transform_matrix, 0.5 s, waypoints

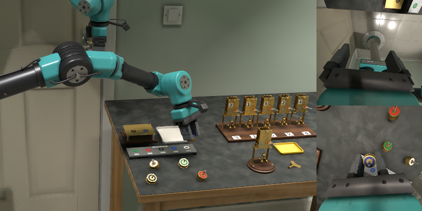R 865 -52 96, 30 -28 -91, -70 -72 0, 31. L 542 208 309, 0 0 -100, 0 -100 0, 94. Camera 510 -1676 936, 13 90 -41, 99 -11 6
right matrix: 0.653 -0.698 0.295 0.865 -0.637 -0.716 -0.284 -0.052 0.410 -0.003 -0.912 0.096; gripper: 0.031
left matrix: 1.000 -0.001 0.000 0.542 -0.001 -1.000 -0.001 0.208 0.000 0.001 -1.000 0.309; gripper: 0.094

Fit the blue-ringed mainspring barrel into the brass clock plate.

right matrix: 0.657 -0.699 0.285 0.781 -0.642 -0.716 -0.276 0.036 0.397 -0.001 -0.918 0.097; gripper: 0.000
left matrix: 1.000 0.000 0.000 0.529 0.000 -1.000 -0.001 0.266 0.000 0.001 -1.000 0.341
